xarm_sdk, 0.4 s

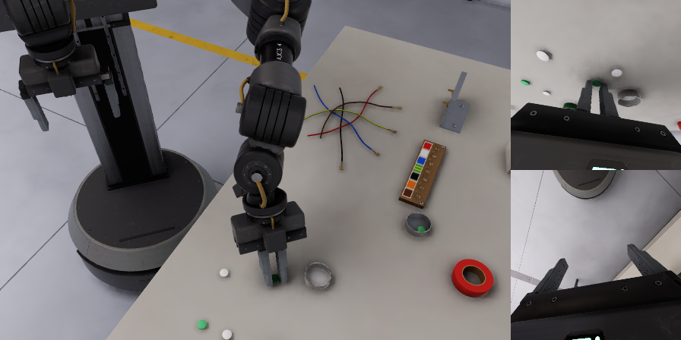R 457 -5 185, 0 0 -100, 0 100 0, 110. L 759 255 16, 42 0 -91, 0 100 0, 14. Camera 1111 126 716, -63 18 -75, 28 96 -1
right.set_servo_cartesian([457.0, -4.7, 184.9, -180.0, 0.0, -180.0])
right.set_gripper_position(850)
left.set_servo_cartesian([758.7, 255.4, 15.9, -180.0, 24.7, -179.8])
left.set_gripper_position(110)

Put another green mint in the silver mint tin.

right.set_servo_cartesian([456.9, -4.7, 185.0, -180.0, 0.0, -179.9])
left.set_servo_cartesian([754.4, 296.9, 64.4, -180.0, 24.8, -179.9])
left.set_gripper_position(82)
